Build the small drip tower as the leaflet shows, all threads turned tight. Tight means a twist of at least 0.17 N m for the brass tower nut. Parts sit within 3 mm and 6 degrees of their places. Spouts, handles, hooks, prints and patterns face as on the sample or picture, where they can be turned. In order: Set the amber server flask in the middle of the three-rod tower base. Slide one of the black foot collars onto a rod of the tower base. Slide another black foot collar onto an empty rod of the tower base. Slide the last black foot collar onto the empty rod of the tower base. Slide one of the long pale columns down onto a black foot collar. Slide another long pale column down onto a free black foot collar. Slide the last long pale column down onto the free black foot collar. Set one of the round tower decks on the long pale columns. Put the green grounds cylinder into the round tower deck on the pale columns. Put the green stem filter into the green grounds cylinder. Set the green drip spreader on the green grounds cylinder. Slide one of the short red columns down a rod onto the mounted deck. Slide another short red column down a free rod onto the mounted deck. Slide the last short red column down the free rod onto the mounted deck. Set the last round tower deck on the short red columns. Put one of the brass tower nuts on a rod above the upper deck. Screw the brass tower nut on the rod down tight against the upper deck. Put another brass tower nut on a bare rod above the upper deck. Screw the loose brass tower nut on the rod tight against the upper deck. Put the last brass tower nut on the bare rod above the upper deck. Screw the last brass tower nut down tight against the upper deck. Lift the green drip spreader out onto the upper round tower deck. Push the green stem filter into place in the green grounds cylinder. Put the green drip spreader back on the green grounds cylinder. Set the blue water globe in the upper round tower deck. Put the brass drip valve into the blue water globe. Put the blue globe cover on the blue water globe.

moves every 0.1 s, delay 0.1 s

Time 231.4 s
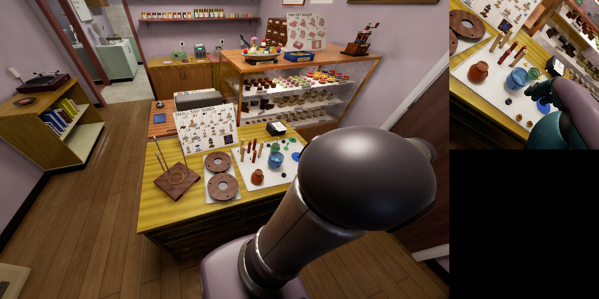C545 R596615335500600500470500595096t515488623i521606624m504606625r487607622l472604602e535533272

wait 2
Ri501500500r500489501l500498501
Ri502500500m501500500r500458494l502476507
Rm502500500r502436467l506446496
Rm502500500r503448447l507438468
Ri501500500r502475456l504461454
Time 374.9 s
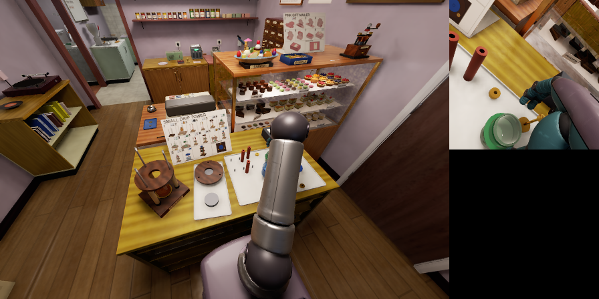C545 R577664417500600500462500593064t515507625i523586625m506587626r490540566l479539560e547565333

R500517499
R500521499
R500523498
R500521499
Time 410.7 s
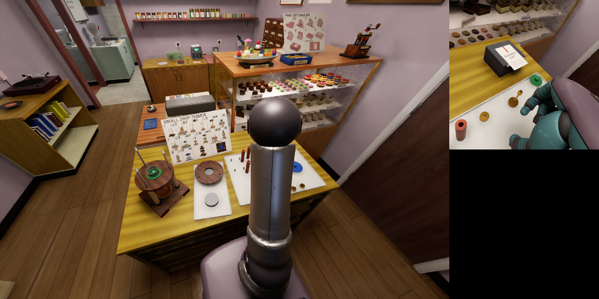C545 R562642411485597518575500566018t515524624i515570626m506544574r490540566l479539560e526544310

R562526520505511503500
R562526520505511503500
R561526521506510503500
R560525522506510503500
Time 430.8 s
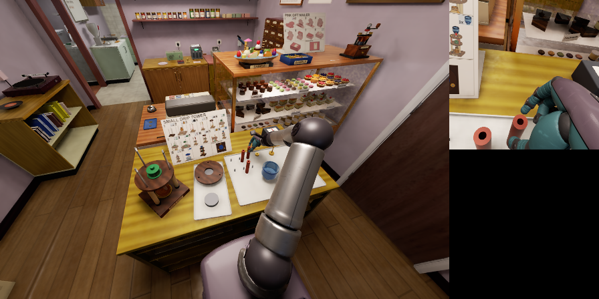C545 R543671425459591504509500600022t515521624i515572625m506544574r490540566l478539559e562567329

hold
Rt500506500i500495500
hold
Ri500495500
Rt500505500i500495500
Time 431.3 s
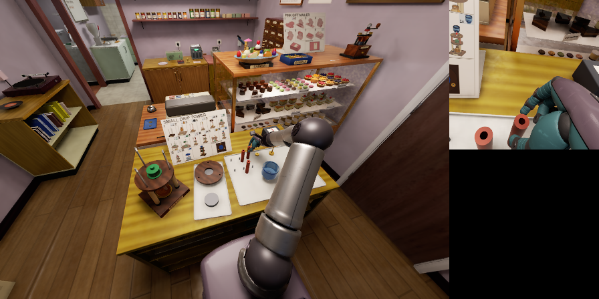C545 R543671426459591504509500600016t515525624i515569626m506543574r490540566l478539559e562567329

Rt500504500i500495500
Rt500504500i500495500
Rt500504500i500494500
Rt500501499i500498499
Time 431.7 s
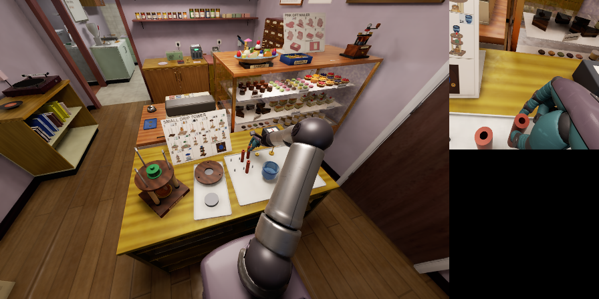C545 R543671426459591504509500600009t515530625i515564626m506543574r490540566l478539559e562567329

Rt500507498i501492498m500500499r500500499l501500499
Rt501514495i502487495m500500497r500500497l501500497
R500498499t502518494i503484494
R500494499m500500497r500500497
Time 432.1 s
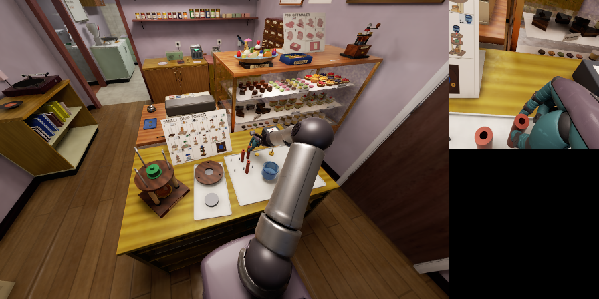C545 R543671426459591504509500600008t515530624i515562625m506544574r490540565l479539558e562567329

R500487499t501517495i502484495m500500497r500500497l501501497
R499476499500500499500m500500497
R498466498500500498500m500500497r500500497
R495454497500500496500i503483494m500500497r500500497l500500498
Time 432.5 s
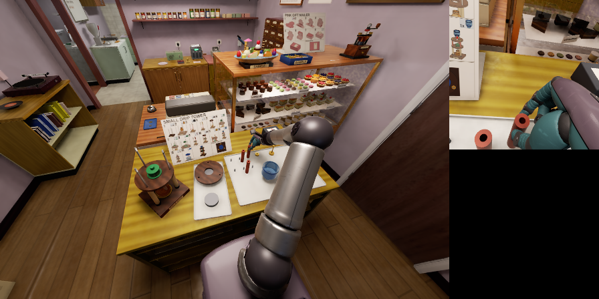C545 R543667426459591504509500600007t515531624i515562625m506544570r490540561l479540555e561565328

R492446495500500495500
R485439493499500494500t502516495m500500497r500501497l500500498
R479438489499500493500
R471440484499500493500m500500497l500501499
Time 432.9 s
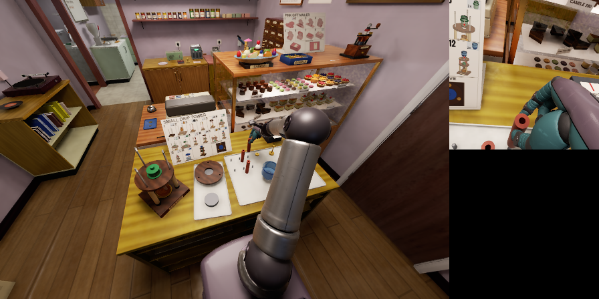C545 R541651425464593504509500600007t515531624i516562625m506544567r490540558l479540553e550555322

R465444480499500494500
R459450476500500495500m500501498r499501499
R455454473499500496500
R452459470500500496500r500502499l500501499
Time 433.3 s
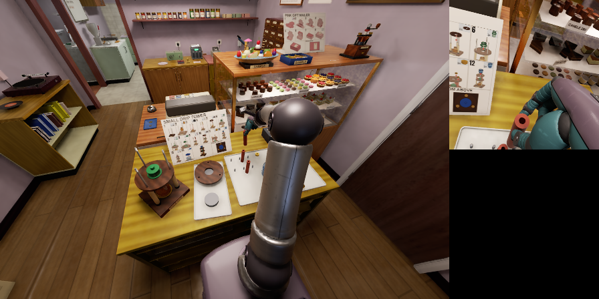C545 R531632419471596503509500600007t515531624i516562625m506544564r490541557l478541552e536544311

R450462468499500497500
R449465467
R449467466499499498500
R449468466
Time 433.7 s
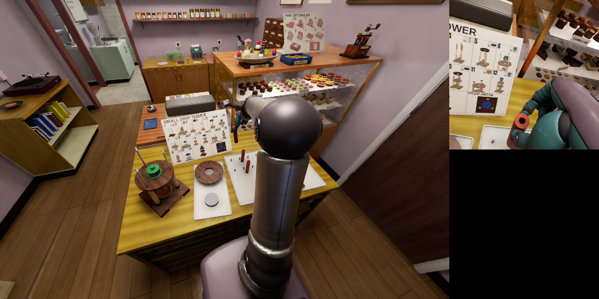C545 R514619409475597502509500600007t515531624i516562625m506545563r490543556l478542551e527538297

R449469464
R449469464500500500500
R449470463
R449471463500500501500
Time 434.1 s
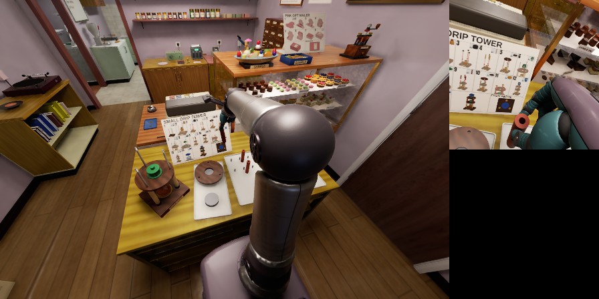C545 R494607396476597502509500600007t515531624i516562625m506545563r490543556l478542551e524534282

R449472463500500502500
R449473462
R448473462500500503500
R449474462
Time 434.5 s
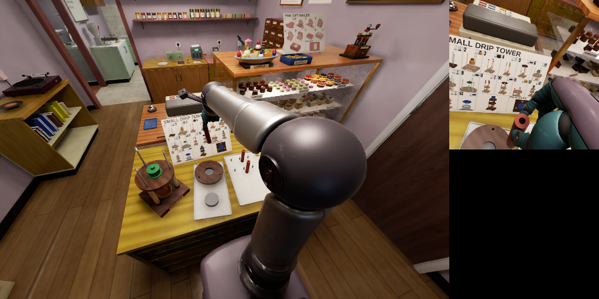C545 R479599385475597502509500600007t515531624i516562625m506545563r490543556l478542551e526533276

R449474462500499503500
R449475461500499503500
R449476460500500504500
R448478460500500504500
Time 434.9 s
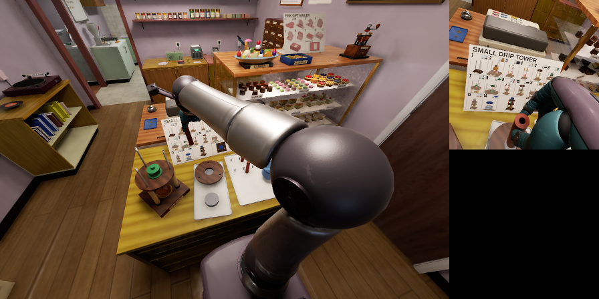C545 R461590373472596503509500600007t515531624i516562625m506545563r490543556l478542551e528533272

R449479460500500504500
R448481460500500505500
R448484460500500505500
R448489459500500505500
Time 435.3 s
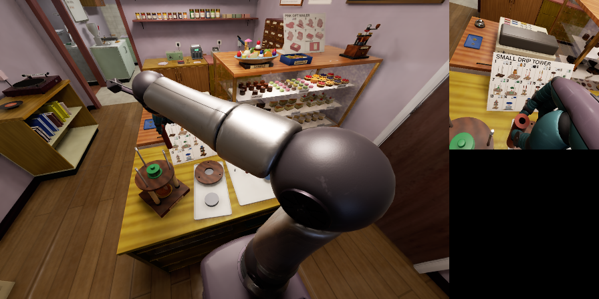C545 R443583359468595503509500600007t515531624i516562625m506545563r490543556l478542551e527533271

R450494460500500505500
R456502464500500504500
R463509470500500504500
R474515478500500503500
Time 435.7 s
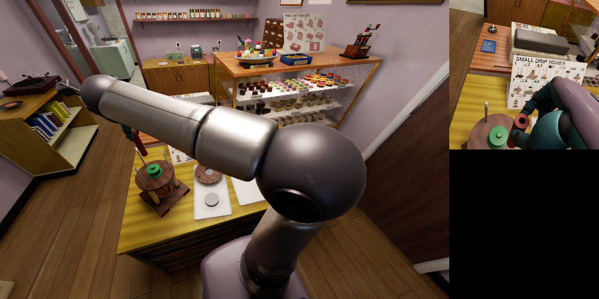C545 R425580346463593503509500600007t515531624i516562625m506545563r490543556l478542551e523533274

R483519485500500503500
R492518492
R497515496
R500508499
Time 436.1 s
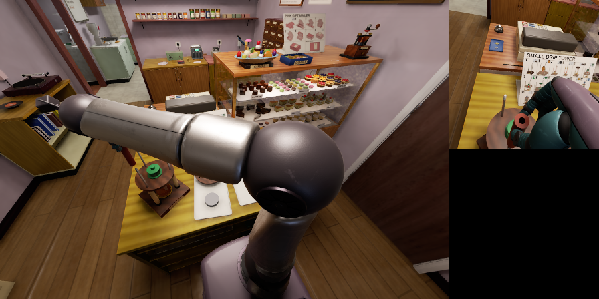C545 R418586340460592503509500600007t515531624i516562625m506545563r490543556l478542551e520534275

R501504499
hold
hold
hold
